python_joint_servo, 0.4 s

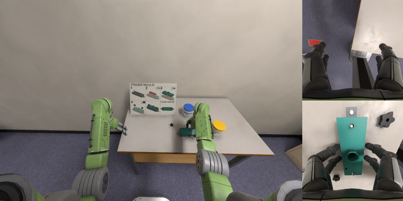R joints 13 1 68 29 138 121 -54, 550 -305 37, 0 0 -100, -100 0 0, 62, tips 18 -39 146, 18 39 147, -18 39 147, -18 -39 147. L joints 8 -24 90 51 112 157 -157, 467 251 138, 0 0 -100, 16 -99 0, 126, tips 18 74 147, 18 -74 147, -18 -74 147, -18 74 147. Torso joints 743. Base. Camera 118 1 746, 74 1 -67, 2 -100 0
right.servo_j([0.223, 0.021, 1.184, 0.501, 2.415, 2.110, -0.947])
right.gripper.move(0.062)
right.move_thumb(0.018, -0.039, 0.146)
right.move_index(0.018, 0.039, 0.147)
right.move_middle(-0.018, 0.039, 0.147)
right.move_ring(-0.018, -0.039, 0.147)
left.servo_j([0.137, -0.424, 1.567, 0.885, 1.952, 2.743, -2.737])
left.gripper.move(0.126)
left.move_thumb(0.018, 0.074, 0.147)
left.move_index(0.018, -0.074, 0.147)
left.move_middle(-0.018, -0.074, 0.147)
left.move_ring(-0.018, 0.074, 0.147)
torso.move(0.743)
base.move(0.000, 0.000, 0.000)

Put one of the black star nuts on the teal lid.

right.servo_j([0.222, 0.022, 1.184, 0.500, 2.415, 2.110, -0.947])
right.gripper.move(0.074)
right.move_thumb(0.018, -0.043, 0.146)
right.move_index(0.018, 0.044, 0.147)
right.move_middle(-0.018, 0.043, 0.147)
right.move_ring(-0.018, -0.044, 0.147)
